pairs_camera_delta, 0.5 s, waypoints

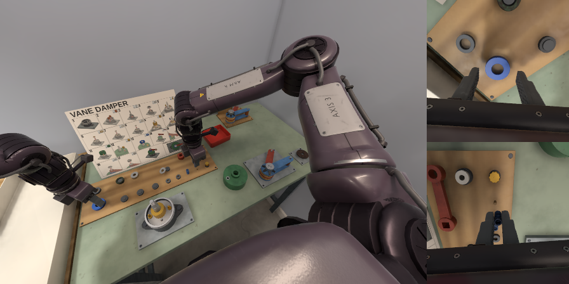R -75 86 607, -1 69 72, 52 62 -59, 11. L -440 213 521, 0 69 73, 95 23 -22, 57. Base. Camera 569, 0 -69 -73

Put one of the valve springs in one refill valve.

R: position x=-57 y=+20 z=-182 rotation rx=-0.1 ry=+0.1 rz=-0.2 grip=-11 | L: position x=+0 y=+0 z=+0 | base forward=+0 left=+0 turn_left=+0.0
